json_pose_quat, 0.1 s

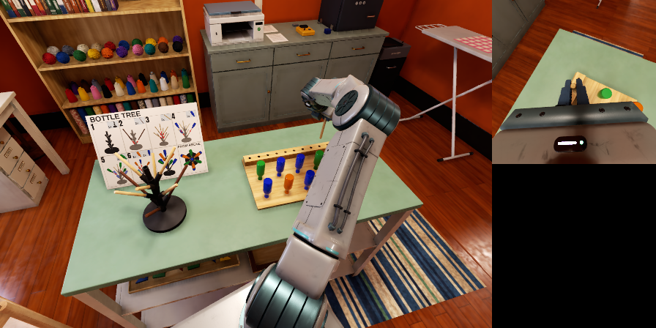R 555 -569 216, 17 -62 -76, -96 -27 0, 9. Base. Head -28 46. Camera -22 112 788, 62 -33 -71, -47 -88 0
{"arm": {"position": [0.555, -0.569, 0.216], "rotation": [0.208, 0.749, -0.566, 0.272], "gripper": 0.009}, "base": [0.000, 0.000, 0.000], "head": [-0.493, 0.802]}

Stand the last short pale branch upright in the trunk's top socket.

{"arm": {"position": [0.551, -0.517, 0.237], "rotation": [0.201, 0.765, -0.547, 0.274], "gripper": 0.000}}
